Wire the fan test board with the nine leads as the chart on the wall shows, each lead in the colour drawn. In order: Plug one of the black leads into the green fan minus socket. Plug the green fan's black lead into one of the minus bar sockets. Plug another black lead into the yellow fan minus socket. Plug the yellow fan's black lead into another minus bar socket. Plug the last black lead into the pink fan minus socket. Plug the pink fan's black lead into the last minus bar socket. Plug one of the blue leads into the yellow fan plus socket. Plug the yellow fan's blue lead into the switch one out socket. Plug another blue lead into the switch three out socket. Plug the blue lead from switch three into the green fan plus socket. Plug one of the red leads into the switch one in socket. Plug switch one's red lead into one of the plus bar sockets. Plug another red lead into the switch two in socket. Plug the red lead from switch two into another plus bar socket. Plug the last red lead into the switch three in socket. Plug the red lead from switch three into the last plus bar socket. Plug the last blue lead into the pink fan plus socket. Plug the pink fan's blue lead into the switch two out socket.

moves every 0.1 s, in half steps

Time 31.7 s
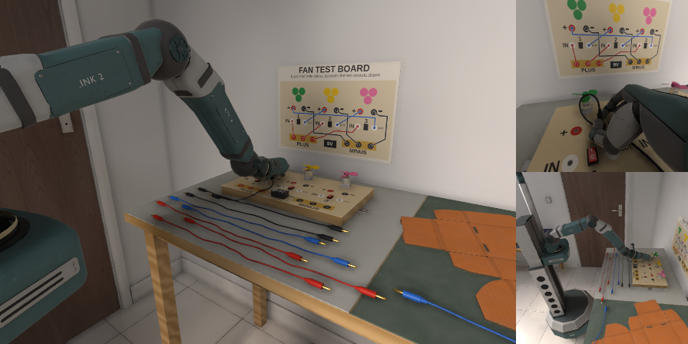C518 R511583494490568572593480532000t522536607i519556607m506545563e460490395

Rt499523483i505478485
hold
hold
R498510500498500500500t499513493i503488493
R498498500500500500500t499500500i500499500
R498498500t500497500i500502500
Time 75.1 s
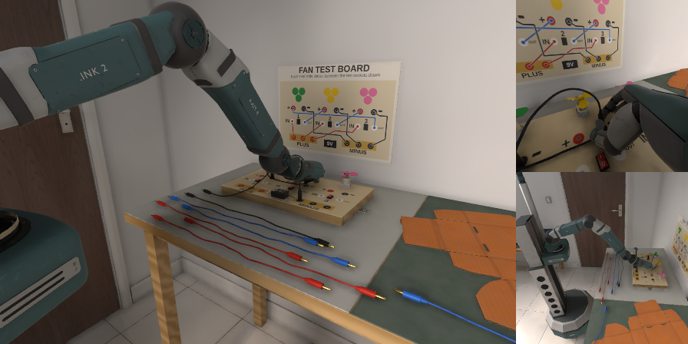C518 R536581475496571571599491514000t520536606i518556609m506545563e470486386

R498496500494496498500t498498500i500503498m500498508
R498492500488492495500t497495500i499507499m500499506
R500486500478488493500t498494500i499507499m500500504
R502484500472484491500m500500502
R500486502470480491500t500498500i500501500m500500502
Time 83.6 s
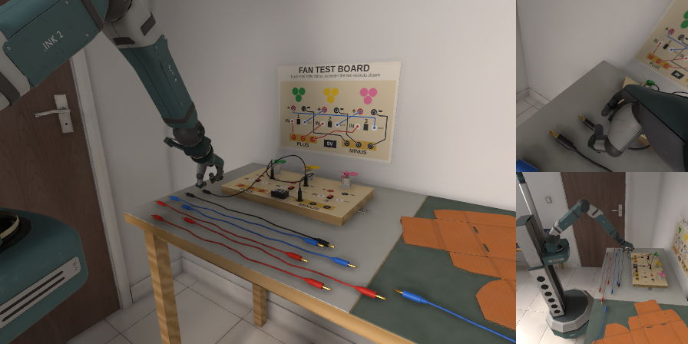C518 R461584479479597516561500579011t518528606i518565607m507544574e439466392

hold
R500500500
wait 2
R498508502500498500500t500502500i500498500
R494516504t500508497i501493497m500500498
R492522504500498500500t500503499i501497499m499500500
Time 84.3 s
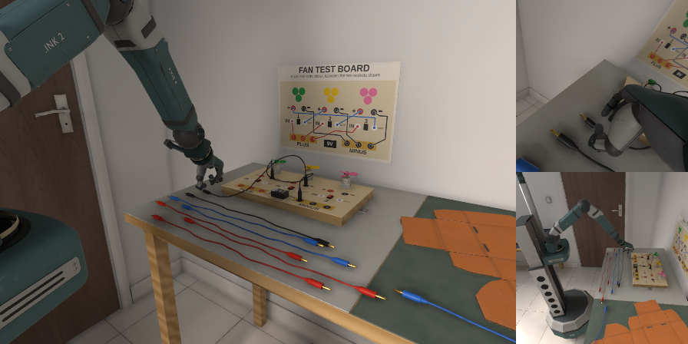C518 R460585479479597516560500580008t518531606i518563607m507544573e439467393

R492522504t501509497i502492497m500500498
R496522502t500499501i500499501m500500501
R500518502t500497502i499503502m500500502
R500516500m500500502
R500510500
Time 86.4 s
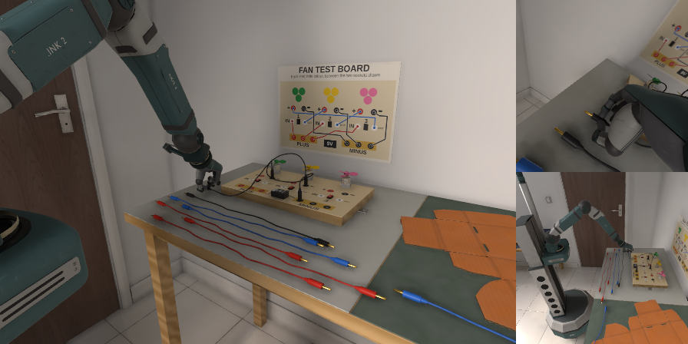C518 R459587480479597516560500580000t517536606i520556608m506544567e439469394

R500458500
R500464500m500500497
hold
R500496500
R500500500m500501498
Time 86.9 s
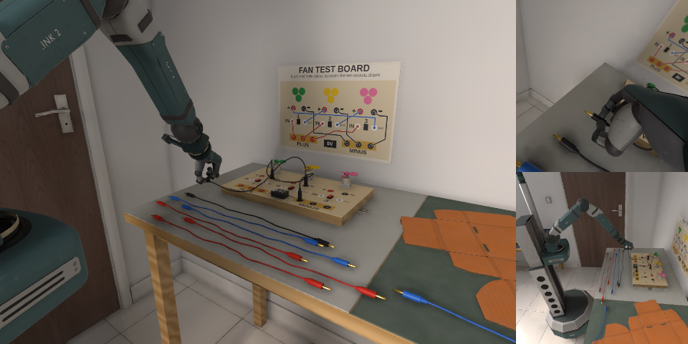C518 R459581480479597515560500580000t517536606i520556608m507544564e438465391

hold
hold
hold
hold
R510480494500496494500
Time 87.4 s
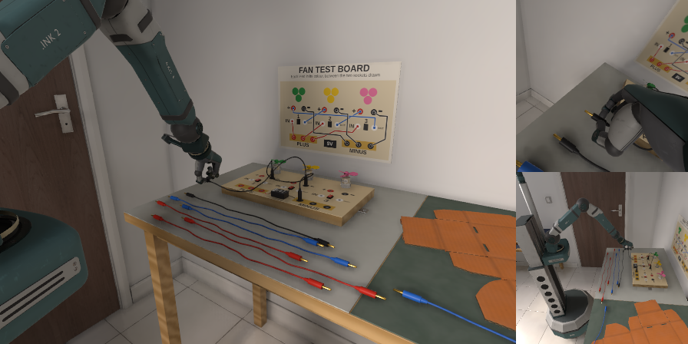C518 R459581480479597515560500580000t517536606i520556608m507545562e438465391

R523458487500492490500
R539434476503490484500
R551424468501490480500
R564422465501490478500
R568428461499490478500
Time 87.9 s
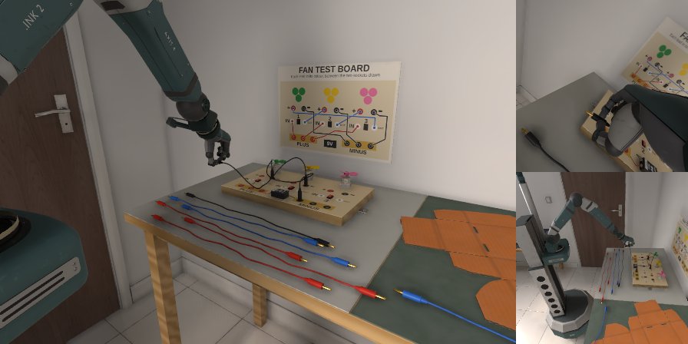C518 R472564472494599516552490585000t517536606i520556608m507545562e439455381

R572434457499492476500
R576438455499492476500t504513493
R578440455497492476500
R580440455495494476500
R578440453495494476500
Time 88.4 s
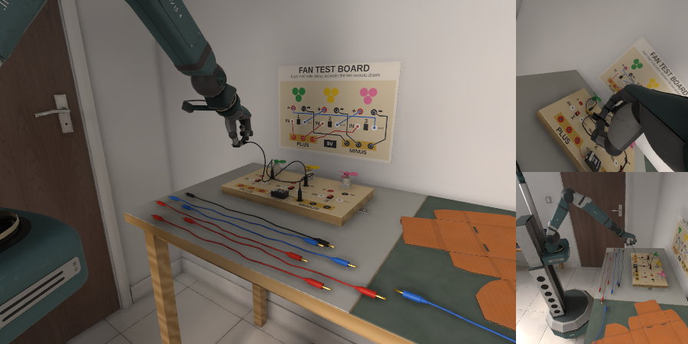C518 R490549462513598514543482588000t518536606i520556608m507545562e441446369

R578440453495494474500
R578440453495494474500
R578442453493494474500
R580450453491494472500
R578462455489492470500
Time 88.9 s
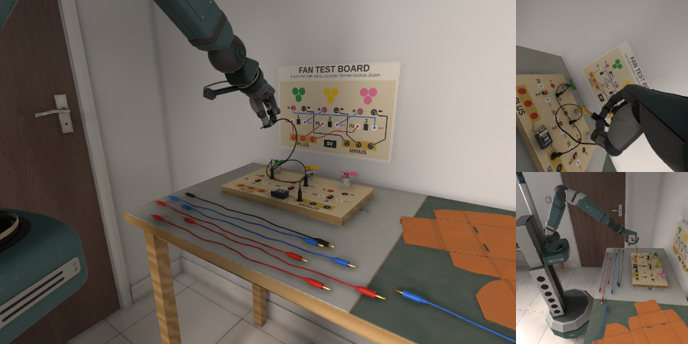C518 R513533449538592509532478592000t519536606i520556608m507545562e442441359

R570484459489490468500
R562504465487488467500
R551524468485486467500
R545538472485486467500
R539546476487486467500
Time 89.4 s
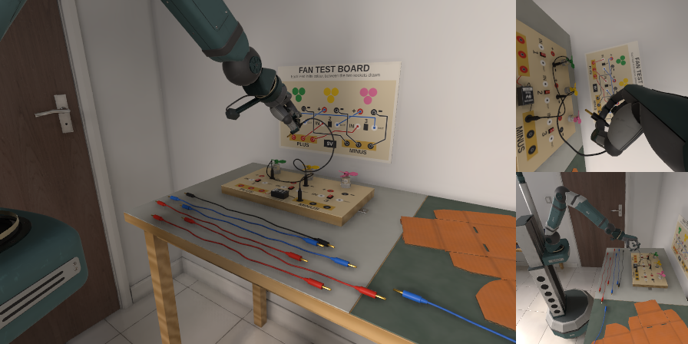C518 R528536441562578505514482597000t519536606i520556608m507545562e446442358

R537550478485488469500
R535552480485488469500
R535552480485488467500
R535558480483488467500
R533568479483490469500
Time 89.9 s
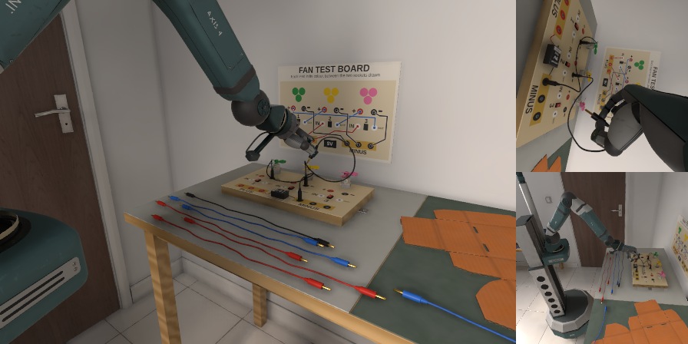C518 R538550435581558504500494600000t519536606i520556608m507545562e455450364

R525582485487492477500
R517590489491496484500
R510590494
R504582500
R497560516500498500500
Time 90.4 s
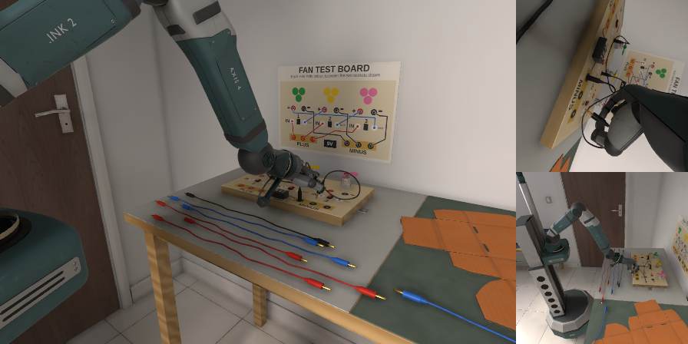C518 R541572434586550503496500600000t519536606i520556608m507545562e466464372

R495532532500496500500
R494514536500496500500
R497504530500496500500t501514493i502487492
R497502518
R498500510
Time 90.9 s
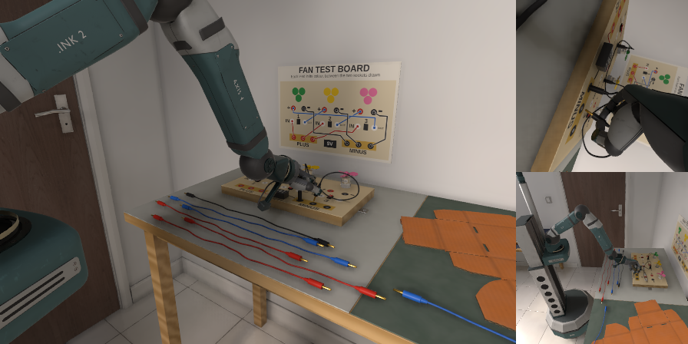C518 R540575441586550506493500600000t518537606i519556608m507545562e467469377

hold
R500500502500500500500
hold
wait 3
R502498496
hold
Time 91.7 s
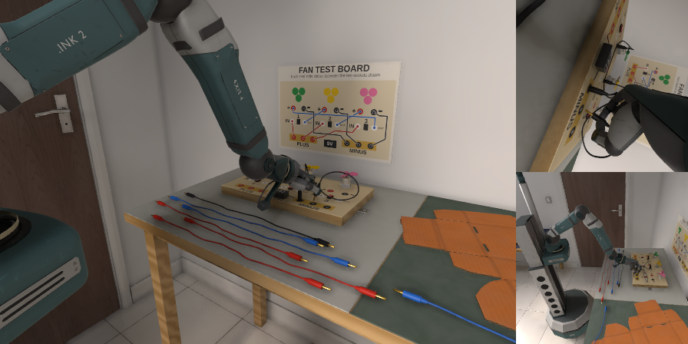C518 R540574441586550506493500600000t518537606i519556608m507545562e467469377

hold
hold
R500506498
R500512496
R500512496
R500508498
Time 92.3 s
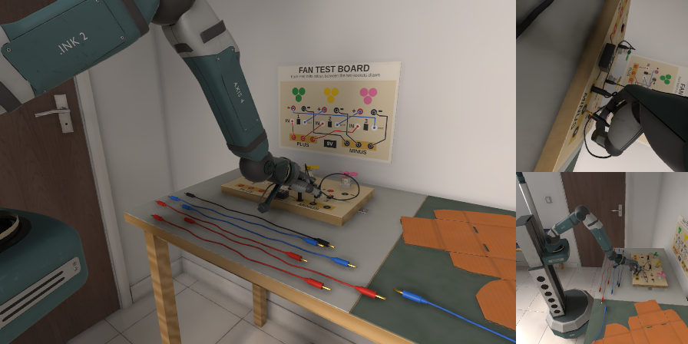C518 R540576440586550506493500600000t518537606i519556608m507545562e468470377

R500508498
R500508500
R500508500
hold
hold
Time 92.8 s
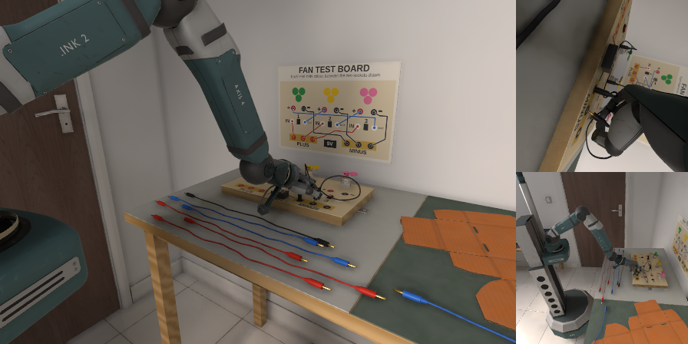C518 R540577440586550506493500600000t518537606i519556608m507545562e468471377

hold
R498502500
R496504500
R494504500
R492506500
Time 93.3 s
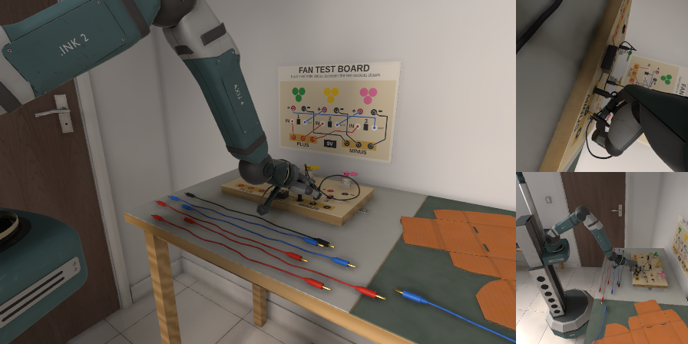C518 R540577440586550506493499600000t517537606i519556608m507545562e468471377

R490506500
R490506500
R488506499500498498500
R488506499
R490508500
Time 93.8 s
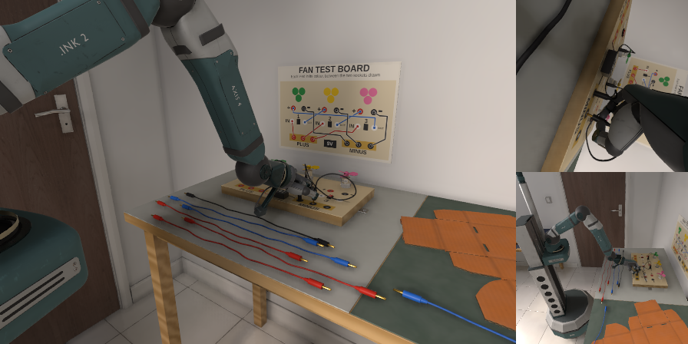C518 R538577440587549507492499600000t517537606i518556608m507545562e468471378

R492506500500500502500
R494508498500502506500
R496508500500504510500
R498508500499504512500t502514492i503485491
R498508500500504510500
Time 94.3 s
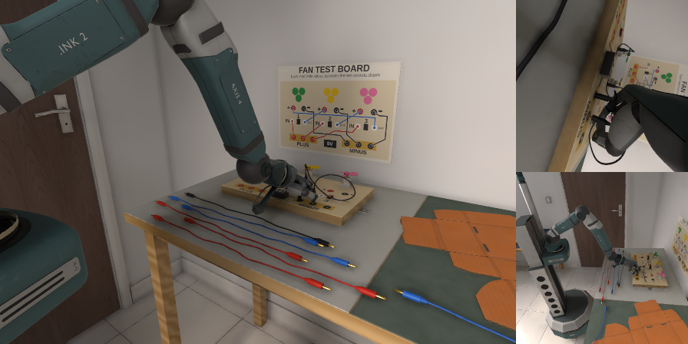C518 R537578440583555506494498600000t517537606i518556609m507545562e467470378

hold
R498508498
R498508498498500502500
R500508498
hold
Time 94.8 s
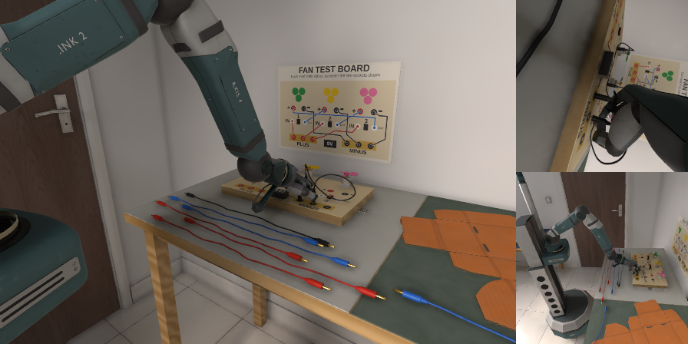C518 R537579440582557505496497600000t516537606i519556609m507545562e467470377

Rt504517490i504482488
R500512496500502504500t505523485i505478483
R500516496500504508500t505523484i505477482
R500520496500504510500
R500522496500504508500t505523484
R500524496500504508500
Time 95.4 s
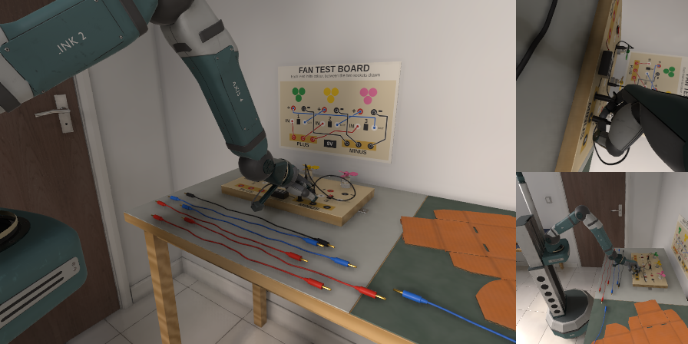C518 R537580440579561504498496600000t516537606i518556609m507545562e468470377

R500526498498502508500
R500524498498502506500
R500528498
hold
hold
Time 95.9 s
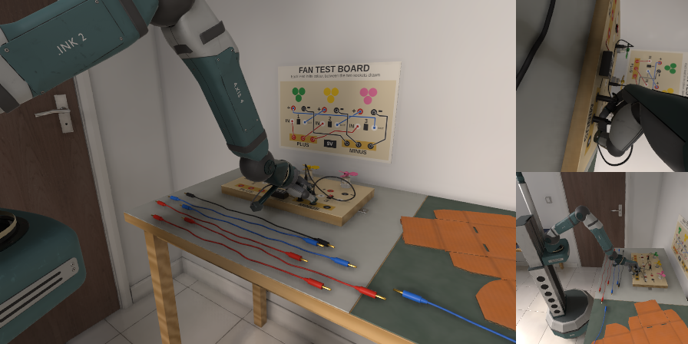C518 R537581440577564503500495600000t514537605i518556609m507545562e468471378

R500526498
hold
R500524498
R500512498498500500500t506516490i504483487m500499503
R502500498500500500500t504503498i501497495m500498507
R502498498t503493501i499507498m500500508
R500500498t503491502i499510499m500500507
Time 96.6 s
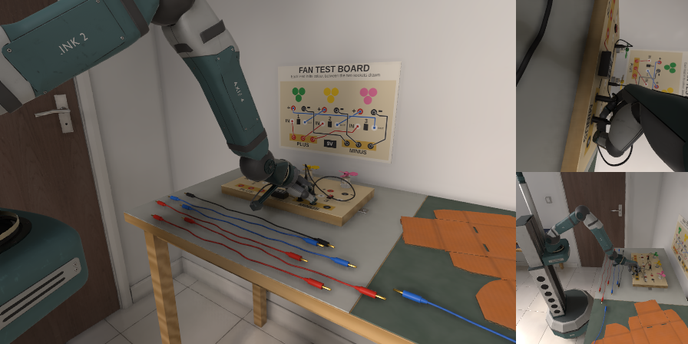C518 R537581440577564503501494600000t515536606i519557608m507543567e467470377

R498500500t502491503i499510501m500500505
R496496498t501495501i499507501
R486484497500498498500t500499499m500500502
R474470495500496498500t500501499i500501500
R464450494500496500500i500498500
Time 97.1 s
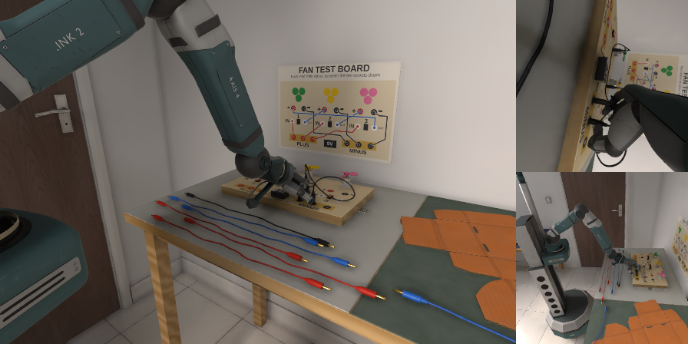C518 R534578440577563504499495600013t518528607i517568608m507544574e465467376

R464432488500498504500i500497500
R479416479500502508500
R497414466499508512500
R512434452501516518500
R519462443503522522500
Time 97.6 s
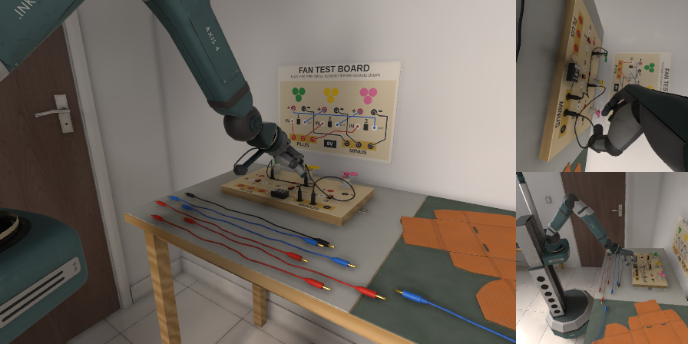C518 R530559433572570501504494600011t518529607i517565608m507544574e456451365

R525486439503526526500
R525502439503526526500
R523508441503526526500
R521510441503526524500
R523514443503526524500
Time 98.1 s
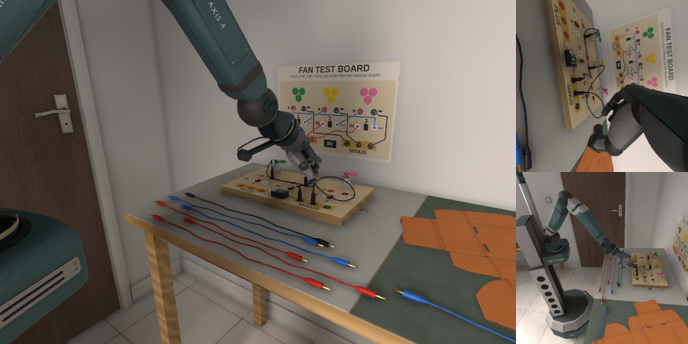C518 R534559417553584488529495596011t518529607i517565608m507544574e456447358

R523526443503526522500
R522546445503526522500
R518564453503524518500
R511574468501514512500
R507574484500506506500
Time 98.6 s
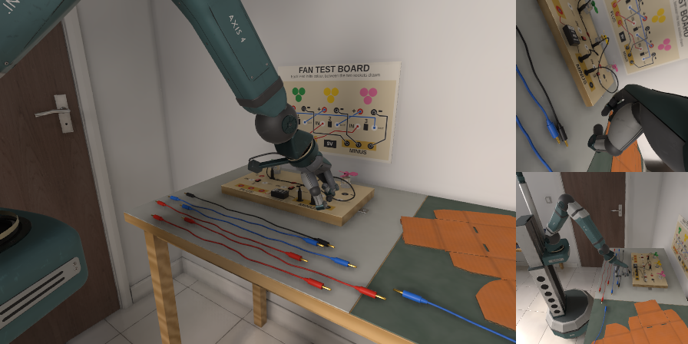C518 R538572405534592482549499587011t518529607i517565608m507544574e464452358

R502558494500502502500
R502536498
R500518498
hold
R500504500
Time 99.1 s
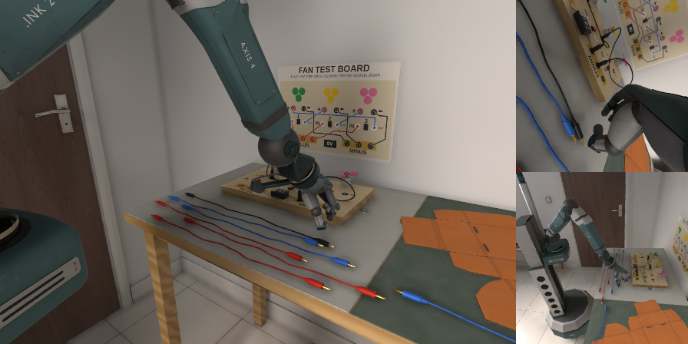C518 R538581404533592481549500587011t518529607i517565608m507544574e469457360

hold
R500500500
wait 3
R498500500
R498500502
hold
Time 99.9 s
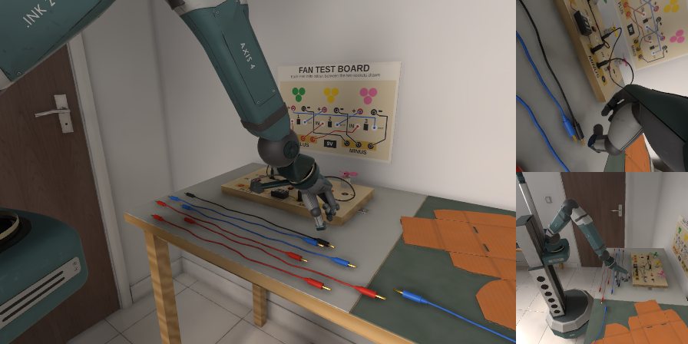C518 R538581404533592481549500587011t518529607i517565608m507544574e469457360

hold
hold
R498502498502502502500t500501499i501498499
R496504496504506504500t500508496i501491496m500500498
R494506490506512508500t500502499i501497499m499500500
R493508488507516512500t501509496i502491496m500500498
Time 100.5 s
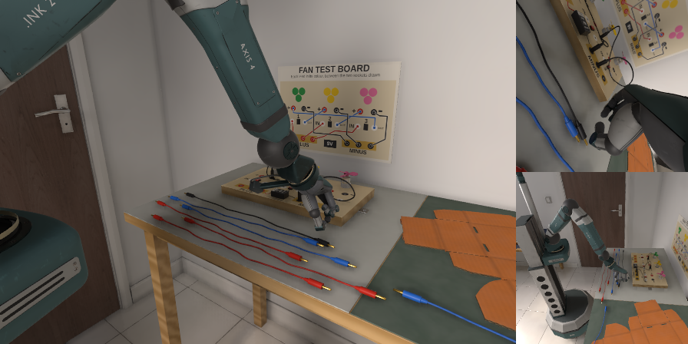C518 R537582403530594482553499585003t518533604i518560605m506544573e469458360

R491510486509520514500t500499501i500500501m500500501
R489514483511522515500t500505498i500495498m500500498
R491520486510518510500t499495503i498506503m500500502
R494526492506512508500
R496524496
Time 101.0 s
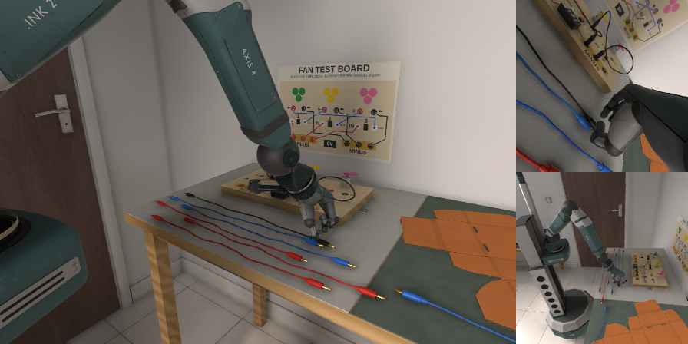C518 R534587400517597485566500575004t518533606i518561607m506543574e471459360

R496520496
R496516496
R496514496500500500500
R498516498
R498516498
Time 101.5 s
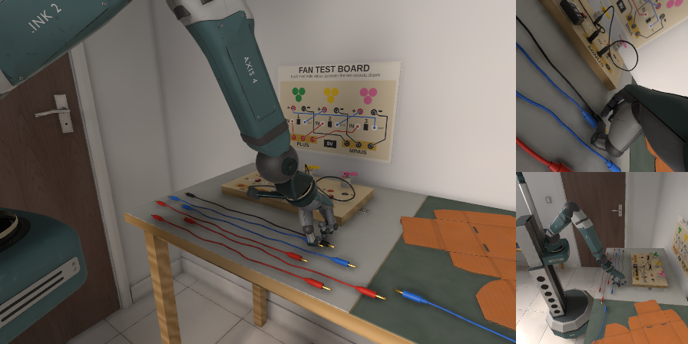C518 R533589399516598486567500574005t516533603i518563607m506544574e472460360

Rt502497503
R500514498t502496504
Rt503495505
R498512500t503495506
Rt503494506
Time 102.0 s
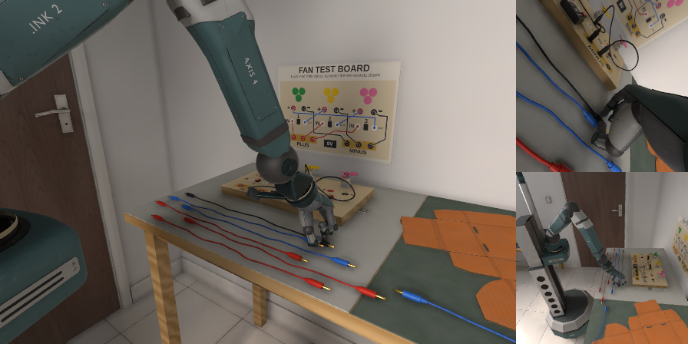C518 R534590399516598486567500574004t516534603i518563607m506544574e472461360

Rt504494506
R498512498t504490507i500502500
R498500496t505490508
R500486496t504490507
R502478500t503492506
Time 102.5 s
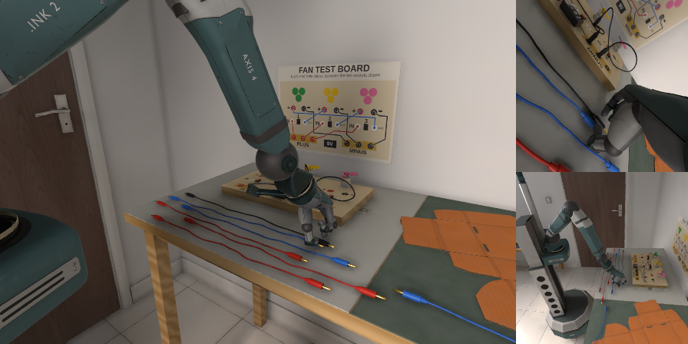C518 R533588400516598486567500574011t519528608i518565608m506544574e471459360

R506472502t499500500
R506478500t498504496
R504488500t497506495
Rt498504497
hold
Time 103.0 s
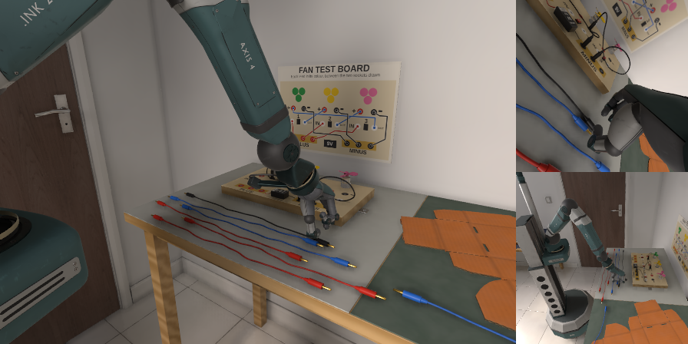C518 R534584400516598485567500574011t518528607i518565608m506544574e469457359

hold
hold
hold
hold
hold
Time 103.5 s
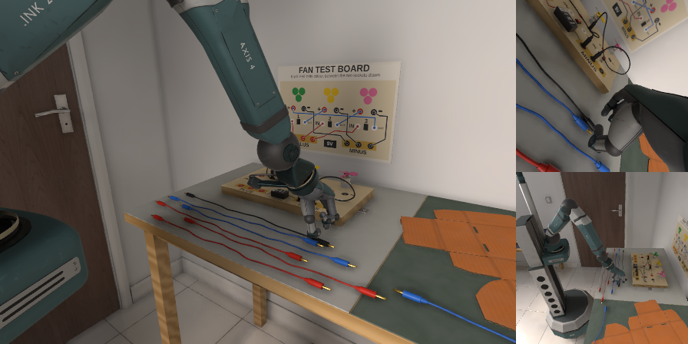C518 R534584400516598485567500574011t517529607i518565608m506544574e469457359

hold
hold
hold
hold
hold
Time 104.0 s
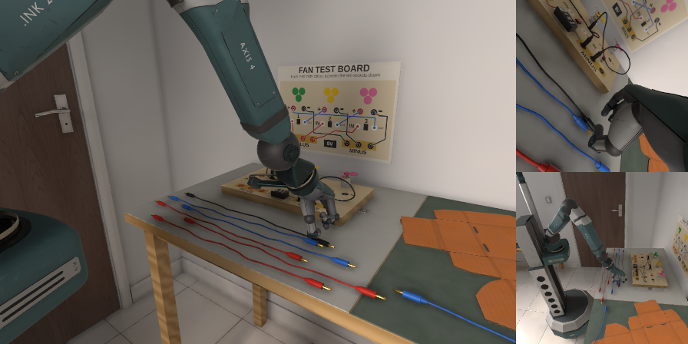C518 R534584400516598485567500574011t517529607i518565608m506544574e469457359

R500506500502504502500
R500512498504506504500t501505498i501495498m500500499
R500512498t500503500i500498500m499500500
R500506500502502500500t501506498i501494498m500500499
R502506500502504502500t500500501i500501501m500500501
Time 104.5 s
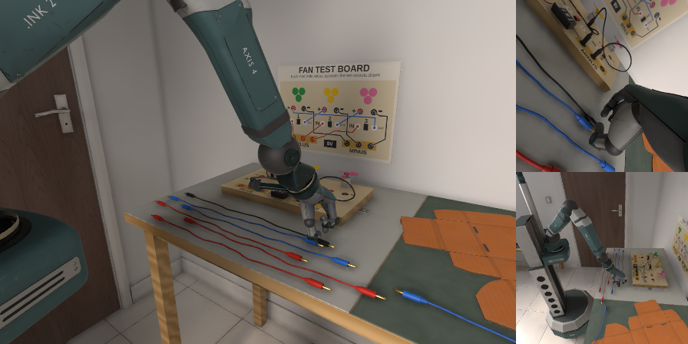C518 R534586400514598486569500572006t518532606i518562607m506543574e471458359

R502510498504506504500t500504498i500495498m500500499
R502510498t499498501i499502501m500500501
Rt500498501
R498508500500500500500
R498514498
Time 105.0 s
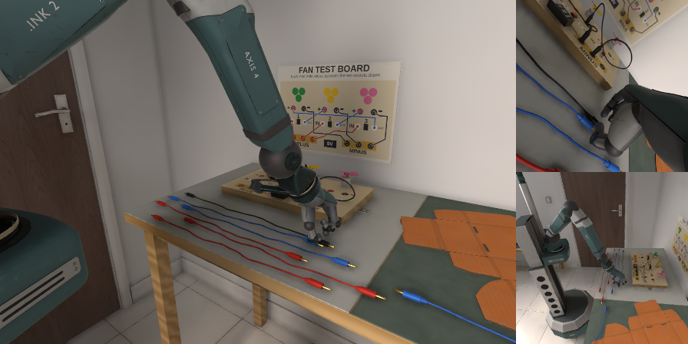C518 R534588399512598488571500570006t518532606i518562607m506543574e472460360

hold
R500506498
R498508498
R496512498t500498501
Rt500497502
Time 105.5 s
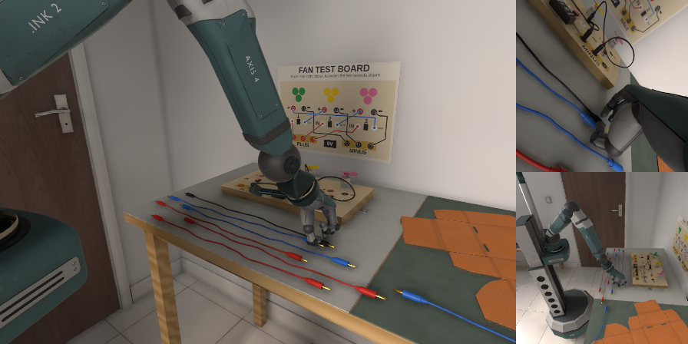C518 R534589399512598488571500570004t517533604i518562607m506543574e472460360

R498512498
R500512498t500496504
R498514496t501496504
R498514498t501495505
R498514498
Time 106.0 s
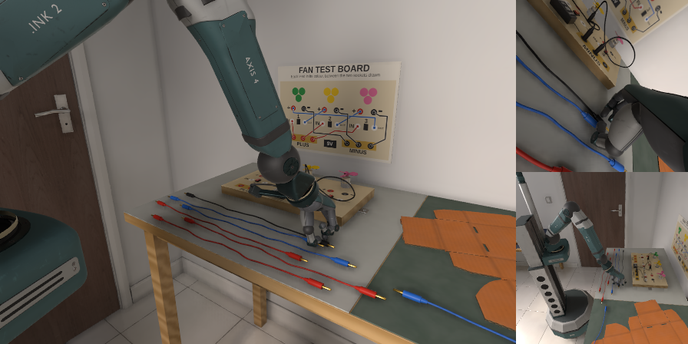C518 R534590399512599488571500570004t517534603i518562607m506543574e472461360

Rt501494506
Rt502493506
Rt502493507
Rt502492507
Rt503492507
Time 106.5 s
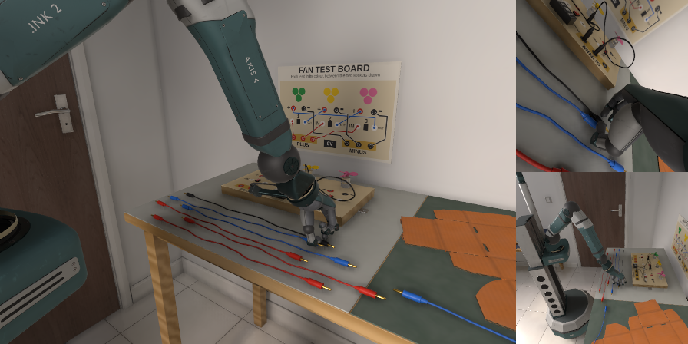C518 R534589399512599488571500570005t516533604i518562607m506543574e472461360

R498514496t503489508i500503501
R498502496t503488507
R500488498t503489507
R502480500t503490505i500501500
R506474500t501499500
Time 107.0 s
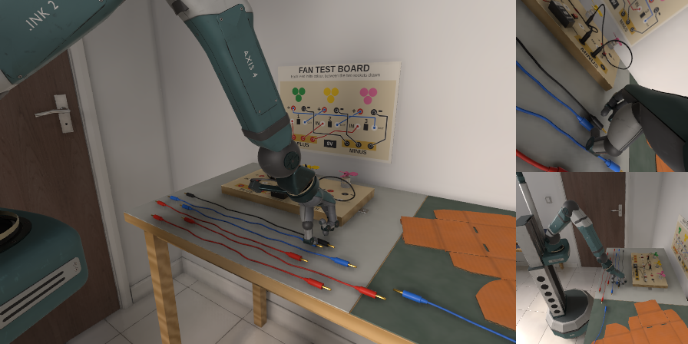C518 R533587399512599488571500570017t519523611i518565608m506543574e471459359

R506478498t499506496
Rt498508495
hold
R500500500
hold
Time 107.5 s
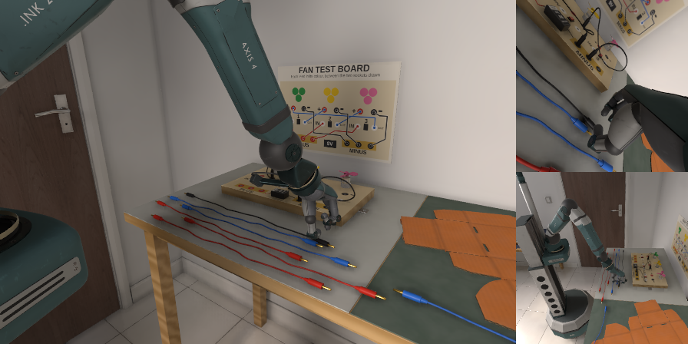C518 R534584399512598487571500570011t518528607i518565608m506543574e470457358

hold
hold
hold
hold
hold
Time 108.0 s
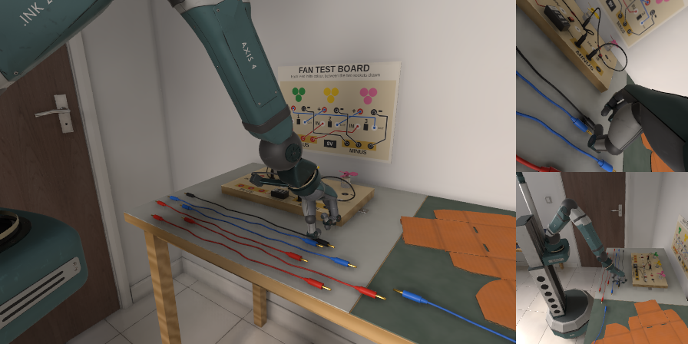C518 R534584399512598488571500570011t518529607i518565608m506543574e470457358

hold
hold
hold
hold
hold
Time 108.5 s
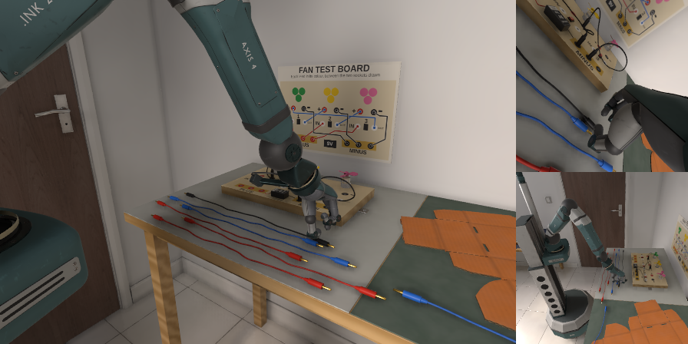C518 R534584399512598488571500570011t518529607i518565608m506543574e470457358

hold
hold
hold
hold
R500502500498496498500t500502500i500498500
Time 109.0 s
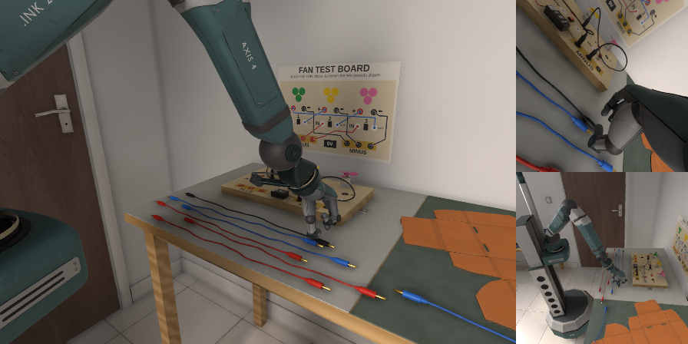C518 R534584399512598488571500570011t518529607i518565608m506543574e470457358

R500506502494490494500
R502512504492484490500t500502500
R502514504491480488500t500502498i500495498m500500499
R502512502490482490500t500501500i500499500m500500499
R500510502492488492500t500503498i500496498
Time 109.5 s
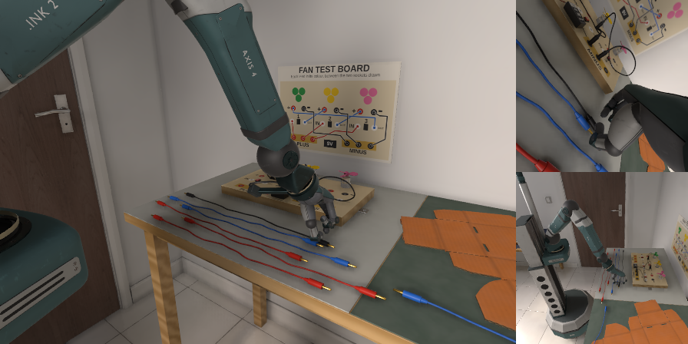C518 R535586400522596483561500579005t518532606i518561607m506543574e471459360

R500514502496494496500t500499501i500502501m500500501
R500518502m500500501
R502512504500500500500
R504506504
R506504504
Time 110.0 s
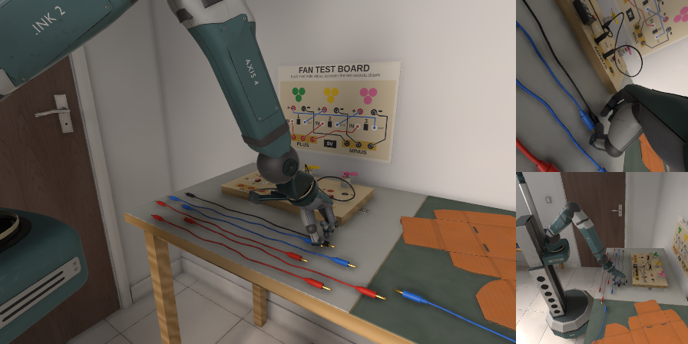C518 R536589400524595482559500581007t517531606i518563608m506543574e472461361

R506504506
R506504506
R506504506
R508504506
R510504508
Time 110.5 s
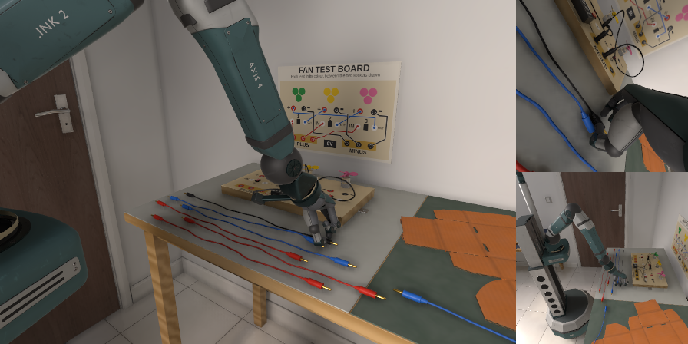C518 R537590402524595483559500581007t517531606i518563608m506543574e473463362

R508504508500498498500
R508504508t501500500
R506504506500500500500
R504502504
hold
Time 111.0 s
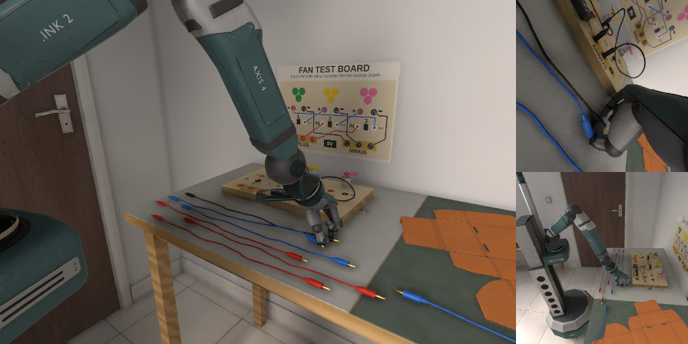C518 R539591404524595483558500581007t518531606i518562608m506543574e474464363

hold
Ri499501500
hold
hold
hold
